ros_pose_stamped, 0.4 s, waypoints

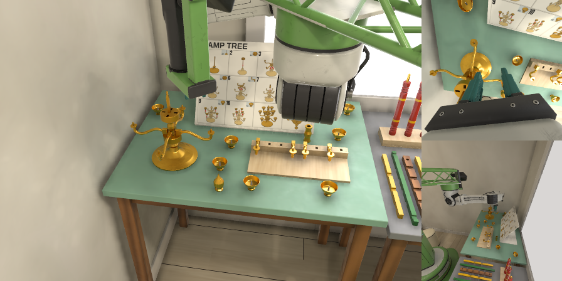R 827 7 198, -1 0 -100, -29 -96 0, 42. Base. Camera -120 425 765, 73 -36 -59, -47 -88 -4
pose: {position: {x: 0.8274, y: 0.0073, z: 0.1976}, orientation: {x: 0.989, y: -0.149, z: -0.004, w: 0.000}}
gripper: {position: 0.0420}
base: {forward: 0.0000, left: 0.0000, turn_left: 0.000}

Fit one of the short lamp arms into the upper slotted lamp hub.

pose: {position: {x: 0.8201, y: -0.0393, z: 0.1753}, orientation: {x: 0.976, y: 0.218, z: -0.008, w: 0.003}}
gripper: {position: 0.0294}
base: {forward: -0.0002, left: 0.0004, turn_left: 0.000}
